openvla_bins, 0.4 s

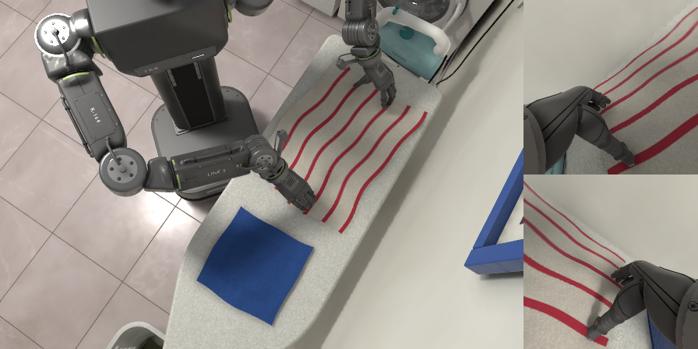R 93 35 1127, 9 19 98, 78 60 -19, 81, tips 13 -10 103, 18 89 104, 3 90 105, -11 90 102, -24 88 86. L 303 -221 1195, -4 36 93, -78 -59 19, 81, tips 13 10 103, 18 -89 104, 3 -90 105, -11 -90 102, -24 -88 86. Camera 2003, -1 -26 -96

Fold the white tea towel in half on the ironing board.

128 130 133 128 128 128 255 128 128 128 128 128 128 128 128 128 128 128 128 128 128 128 128 129 133 128 128 128 255 128 128 128 128 128 128 128 128 128 128 128 128 128 128 128
